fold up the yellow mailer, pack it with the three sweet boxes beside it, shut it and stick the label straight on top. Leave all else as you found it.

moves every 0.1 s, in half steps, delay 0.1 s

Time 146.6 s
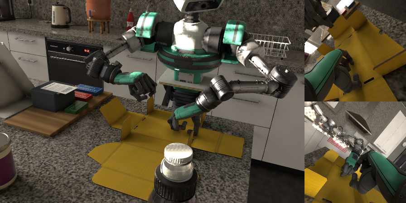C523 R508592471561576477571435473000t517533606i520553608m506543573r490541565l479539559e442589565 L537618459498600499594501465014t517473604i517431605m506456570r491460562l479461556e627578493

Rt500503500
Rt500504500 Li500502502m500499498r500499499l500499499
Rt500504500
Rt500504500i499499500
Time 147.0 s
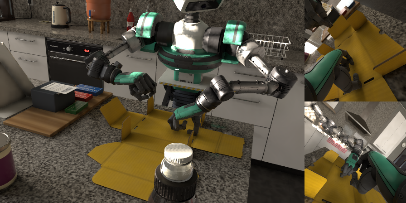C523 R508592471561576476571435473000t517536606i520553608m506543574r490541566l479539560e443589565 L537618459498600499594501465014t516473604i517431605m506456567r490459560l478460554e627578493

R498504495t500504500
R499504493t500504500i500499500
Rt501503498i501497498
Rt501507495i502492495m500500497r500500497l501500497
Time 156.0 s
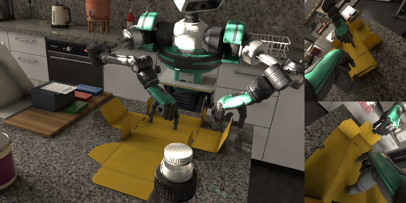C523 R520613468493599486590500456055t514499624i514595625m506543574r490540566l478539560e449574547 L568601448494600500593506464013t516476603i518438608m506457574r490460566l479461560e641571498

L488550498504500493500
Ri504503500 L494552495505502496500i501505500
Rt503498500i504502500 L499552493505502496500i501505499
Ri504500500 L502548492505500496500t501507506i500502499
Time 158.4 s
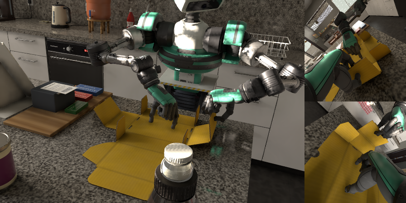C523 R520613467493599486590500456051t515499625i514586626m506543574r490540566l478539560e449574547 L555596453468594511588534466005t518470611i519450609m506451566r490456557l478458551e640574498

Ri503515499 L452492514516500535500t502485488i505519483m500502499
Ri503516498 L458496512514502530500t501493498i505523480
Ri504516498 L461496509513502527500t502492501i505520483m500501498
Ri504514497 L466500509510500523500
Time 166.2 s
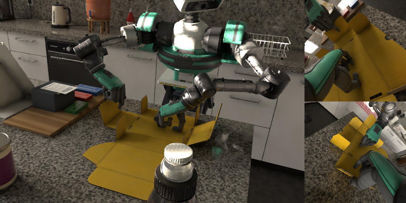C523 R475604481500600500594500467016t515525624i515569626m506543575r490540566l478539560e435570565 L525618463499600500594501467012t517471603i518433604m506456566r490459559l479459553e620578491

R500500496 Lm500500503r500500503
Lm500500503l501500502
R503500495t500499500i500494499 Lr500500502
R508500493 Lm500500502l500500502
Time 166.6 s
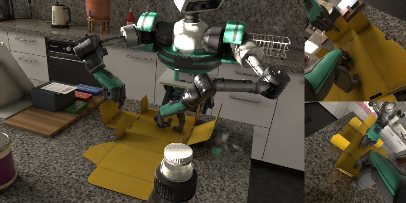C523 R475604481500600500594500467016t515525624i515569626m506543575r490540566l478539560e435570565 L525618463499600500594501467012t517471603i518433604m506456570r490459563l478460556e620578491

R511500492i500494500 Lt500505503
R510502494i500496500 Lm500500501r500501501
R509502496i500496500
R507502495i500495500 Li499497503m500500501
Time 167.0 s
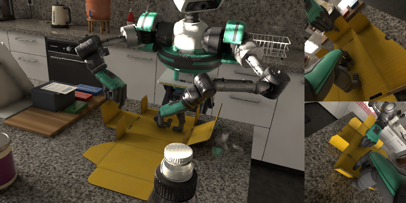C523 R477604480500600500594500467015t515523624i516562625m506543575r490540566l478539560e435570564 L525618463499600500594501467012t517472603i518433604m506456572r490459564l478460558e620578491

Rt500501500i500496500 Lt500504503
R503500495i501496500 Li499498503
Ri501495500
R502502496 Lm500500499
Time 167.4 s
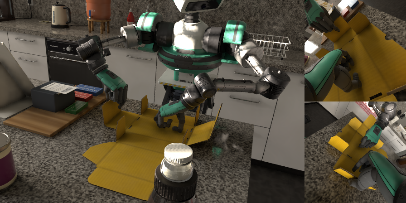C523 R478604480500600500594500467013t514522624i516557625m506543575r490540566l478539560e436570564 L525618463499600500594501467012t517472603i518433604m506457573r490460565l478460558e620578491

R502502496i500495500
Rt501506499i500497498m500500499r500500499
Rt502516497i502488495m500500497r500500497l501500498
R503502495t502527492i504479488l501500497
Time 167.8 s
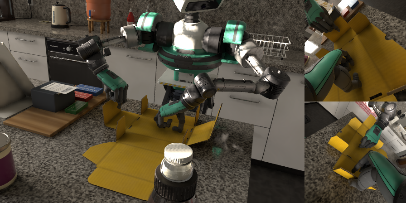C523 R478604480500600500594500467010t515523624i517552625m506543575r490540566l478539560e436571564 L525618463499600500594501467012t517472603i518433604m506457572r491460565l478460558e620578491

Rt503531489i505476486m500500497r500500497
Rt503525490i504481488m500500497r500500497l501500497
Rt503526490i504479488m500500497r500500497
Rt503526489i504478487m500500497r500500497l501500498
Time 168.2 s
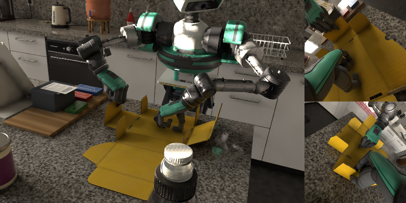C523 R478604479500600500594500467000t515532623i518544622m506543571r490540563l479539557e436571563 L525618463499600500594501467012t517472603i518433604m506457572r490460565l478460558e620578491

Rm500500497r500500497l500500498
R500498496499500497500i505478486m500500497l500500498
R502494496498500495500m500500497r499501497l500500498
R505488496497500489500
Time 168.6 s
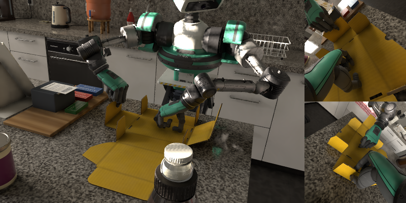C523 R478603479501600500594499467000t515533623i518544623m506543567r491540559l479539554e436571564 L525618463499600500594501467012t517472603i518433604m506457572r490460565l478460558e620578491

R508482493493500483500m500501497l500501498
R511478492491500477500
R514474490490500472500i505477486r500501499l500501499
R520472488490498468500
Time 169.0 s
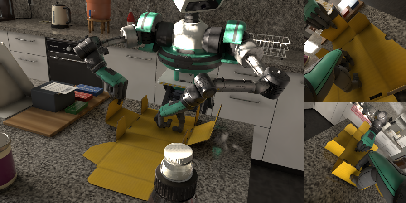C523 R480600479512599495593487467000t515533623i518545623m506544563r490541557l479540552e435572565 L525618463499600500594501467012t517472603i518433604m506457572r490460565l478460558e620578491

R525472486489498465500
R533478484487500464500m500501500r500502499l500501499
R539484482487500464500
R543492482489498465500e509528500 Lm500500501
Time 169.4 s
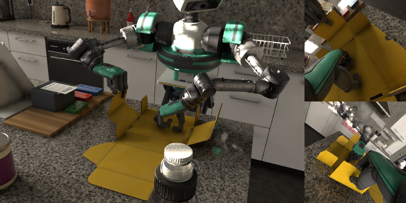C523 R484592477534593487588464469001t515528623i518544622m506545563r490542556l478541551e435576567 L525618463499600499594501467012t517473603i518434604m506457572r490460565l478460558e620578491

R547502479491496466500 Li499496504
R550514478492496469500
R547526479493498474500
R536528483496498478500
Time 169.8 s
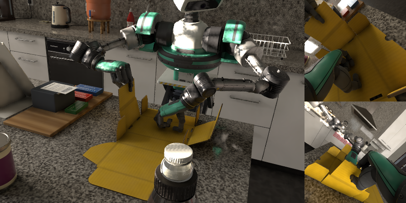C523 R491586475552583480579444473000t515536620i517547624m506545563r490543556l478541551e437579567 L525618463499600499594501467013t516473604i518434604m506457573r491460565l478460558e620578491

R523518487496500482500
R514508490497500489500 Li499498503
hold
R504506493
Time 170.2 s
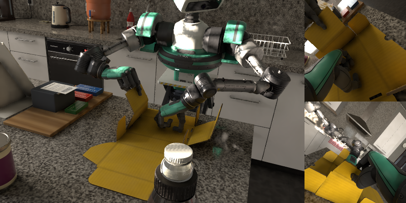C523 R497588473562576478571435475000t515537621i517548624m506545563r490543556l478541551e439585566 L525618463499600500594501467012t516472603i518433604m506457573r490460565l478460558e620579491

hold
hold
hold
R500500496504500509500
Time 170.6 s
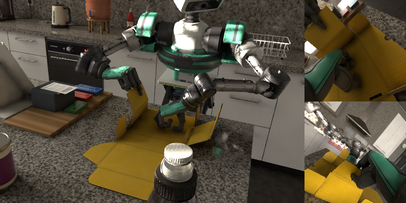C523 R498588473562575478571434475000t515537621i517548624m506545563r490543556l478541551e439585566 L525618463499600500594501467012t516472603i518433604m506457573r490460565l478460558e620578491

R500494496508500520500
R497492496510498528500
R492494498512498533500
R487494500511500535500e491452486
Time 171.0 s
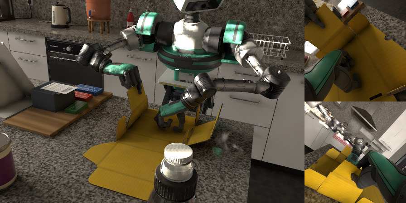C523 R497586473550585483580448472000t515537621i517548624m506545563r490543556l478541551e438580564 L525618463499600500594501467012t516472603i518433604m506457573r491460565l478460558e620578491

R481498501513500536500
R478504504514500534500
R478510504514500534500
R478514504513500536500
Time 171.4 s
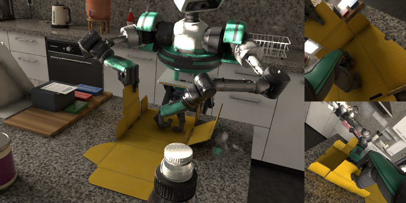C523 R492586475526596491591473468000t515537621i517548624m506545563r490543556l478541551e437571561 L525618463499600500594501467012t516472603i518433604m506457573r490460565l478460558e620578491

R478520502513500536500
R478524502512500533500
R478526502511500531500
R480532503509500525500
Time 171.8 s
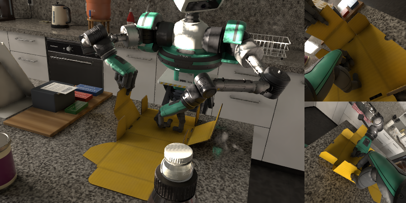C523 R486590477500600500594500467000t515537621i517548624m506545563r490543556l478541551e438565558 L525618463499600500594501467012t516472603i518433604m506457573r490460565l478460558e620578491

R481536501509500523500
R484538501508498520500t503523490i505475485e502492496
R489536499506498514500
R492534498504500509500
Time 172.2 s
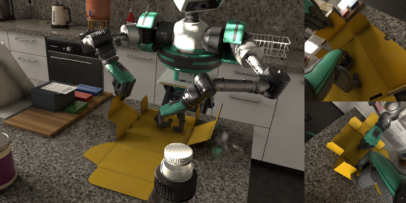C523 R482597478484599505593517468000t515536621i517548624m506545563r490543556l478541551e439563557 L525618463499600500594501467012t516472603i518433604m506457573r490460565l478460558e620578491

R495530497502500505500
R497522496501500503500
R497514496
hold
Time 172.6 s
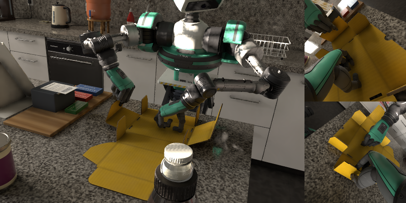C523 R480602479481598507592521468000t515536621i518547624m506545563r490543556l478541551e439564557 L525618463499600500594501467012t516472603i518433604m506457573r490460565l478460558e620578491

R500504496
hold
hold
R500502496t503523491i504477487
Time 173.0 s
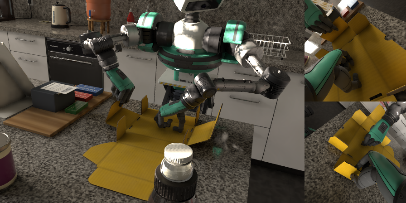C523 R480602479481598507592520468000t515536621i518547624m506545563r490543556l478541551e439565557 L525618463499600500594501467012t516472603i518433604m506457573r491460565l478460558e620578491

R496498498t501511496i502488494
R491494500t500500499i499500500
R488492501499500497500t500499500i499501500
R490490502t500499500i499501500
R490478502498500495500t500499500i500502500
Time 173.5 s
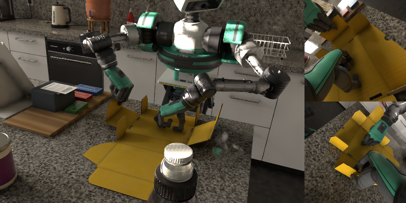C523 R479600479481598506592520467000t515533622i517549624m506545563r490543556l478541551e438564558 L525618463499600500594501467012t516472603i518433604m506457573r491460565l478460558e620578491

R489462499498500490500t501498500i500503500
R489446499498500487500t501490501i499518501m500500503r500499502l501498502
R496434498495500488500t501482502i499525500m500498507r500498506l501498505 L505526498
R523436490491502491500t500480502i498525500m500499504r500498504 L505510498
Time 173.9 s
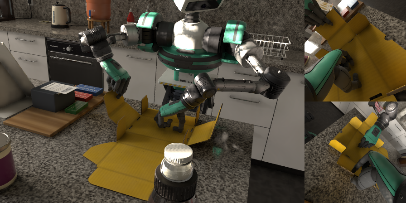C523 R477592480488599504594513467005t515530622i517554625m506545564r490543556l478541551e437563560 L525618463499600500594501467012t516472603i518433604m506457573r490460565l478460558e620578491

R557450482488506494500t500481501i499520500m500499506r500497504e506484488 L505488498
R591476473485508499500t499482500i499517500m500500505r500498504l500501504e513490480 L507464499500498496500
R611506470483510502500t500485501i500517501m500500505l500500503e519498472 L510440503m500500501r500500502l501500501
R607538472486508502500t500489500m500500503l500500503 L513420509498500495500t500501500
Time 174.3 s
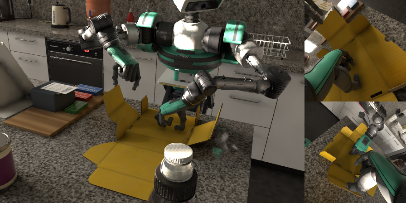C523 R488582476492600496593506463043t515506624i515583625m506544571r490539562l479539556e438560557 L526615463501600500594499467017t516475606i517431607m506457573r491460565l478460558e620577490

R587562476490504502500t500496500i500506500r500501502 L522412514497500492500i500499500m500500501e509456491
R570578478t500501500 L539424525497500489500e528458499
R560578480t500502500l500500501 L559444538496500487500
R547564484 L573462547496500487500
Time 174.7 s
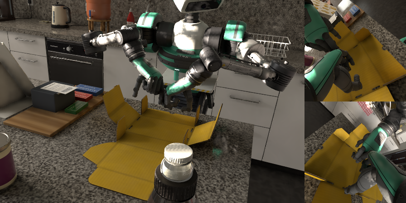C523 R508593470490599489591505459058t515496625i514594626m506544574r490540565l479539559e444564550 L532598466507600498594493467017t517476606i517431607m506457574r491460566l479460559e623569489

R532546490 L579480552497500485500
R515524497 L573494550498500486500
R504510500 L562504541498500487500
L538520527
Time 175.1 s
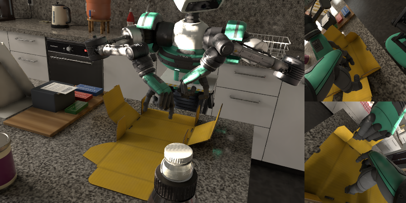C523 R515603468490599489591505459056t515498625i515595625m506544574r490540566l478539560e447568547 L548593476517598494593482468018t517476606i517430607m506457574r491460566l479460559e636565494

L515532510
L502524501
L498510499
hold
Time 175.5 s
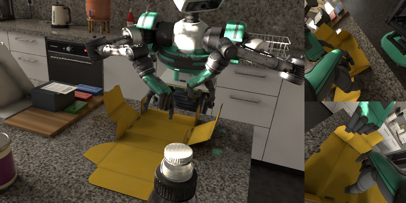C523 R515603468490599489591504459056t515498625i515595625m506544574r490540566l478539560e447568547 L553597479520598493592479468018t517476606i517430607m506457574r491460566l479460559e641566497

hold
hold
hold
R499500502
R500498504
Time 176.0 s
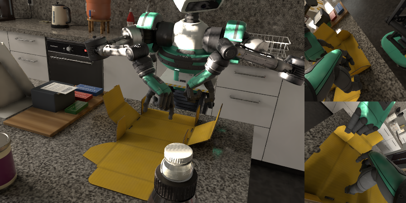C523 R515603468490599489591504459056t515498625i515595625m506544574r490540566l478539560e447568547 L553597479520598493592479468018t517476606i517430607m506457574r491460566l479460559e641566497

hold
hold
hold
R500514500 L503510499t501495500i501505500
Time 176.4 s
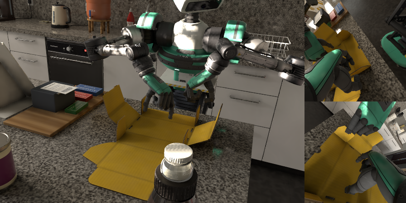C523 R515603468490599489591504459056t515498625i515595625m506544574r490540566l478539560e447568547 L553597479520598493592479468018t517476606i517430607m506457574r491460566l479460559e641566497

R500526500 L503520499
R500534500 L502526501
R503536499 L502526501i500505500
R502532501 L502526501
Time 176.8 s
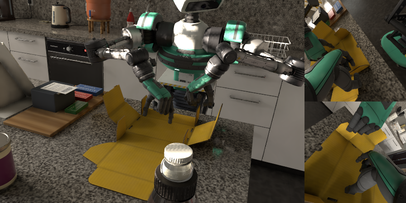C523 R515609468490599489591504459056t515498625i515595625m506544574r490540566l478539560e447570548 L553602479520598493592479468011t517471606i518434607m506457574r491460566l479460559e642567497

R502526501e499504502 L500526500t500499500i500505500
R499522502 L502522501t500497500i501505500
R499522502 L502516501t500497500i501505500
R500528500 L501510498t500496500i500505500
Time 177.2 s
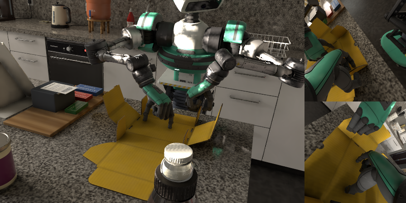C523 R515613468491599488591503459056t515498625i514595625m506544574r490540566l478539560e447571548 L554606480520598493592479468006t517469606i518440608m506457574r491460566l479460559e642569498

R498534499 Lt500496500i500505500
R496534498i502501500 L500502496i500505500
Lt500497500i501505500
Ri503501500 Lt500497500
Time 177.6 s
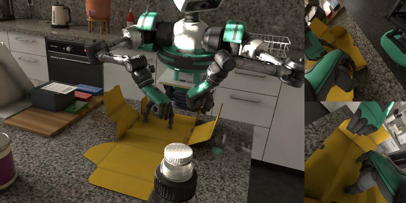C523 R516613469493599486591500459056t515498625i513594625m506544574r490540566l478539560e446573549 L554607480520598493592479468000t517465606i519446608m506457574r491460566l479460559e642569498

Rt500501500 Lt500499498i500502498r500500499
Ri503502501 Lt501492494i501508494m500500498r500500497l500500498
Ri503502501 Lt502485491i503514490m500500497
Ri504502501 L497500489t502484490i503515489m500500497r500500497l500500497e497492496
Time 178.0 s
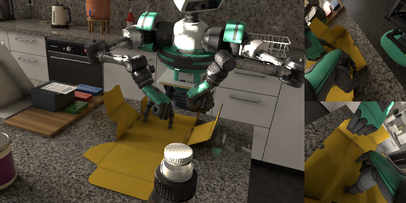C523 R516613469494599486591500459056t515498624i514594625m506544574r490540566l478539560e446573549 L554607480520598493592479468000t518464605i519447607m506457573r491460565l479460558e642569498

L496496482t502484491i503516489m500500497r500500497
L495496475t502484491m500500497l501500498
L493496467m500500497r499500497l501499498
L491496461i503516490m500500497r499500497l500499498
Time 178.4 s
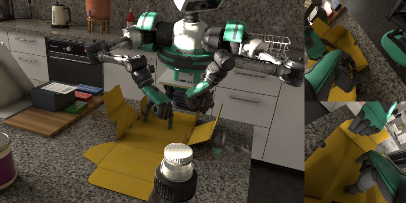C523 R515613469493599486591500459056t515499624i514595626m506544574r490540566l478539560e446573549 L552606478519598493592480467000t518463605i520448607m507457569r491460561l479460556e641568497

Ri505501500 L489498456
L486502452m500500497r500499497l500500498
L486506452499498497500
Ri506499501 L488514453m500500497l500499498
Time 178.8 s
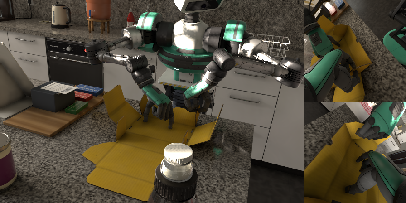C523 R516613468493599486591501458056t515499624i513597625m506544574r490540566l478539560e447573549 L550604471519598493592480467000t518463605i519448607m507456566r490460558l479459553e637569495

L488522453
Ri506498501 L491528457i503514492m500499498r500499499l500499499
Ri506498501 L493530462
Ri506498501 L493532469
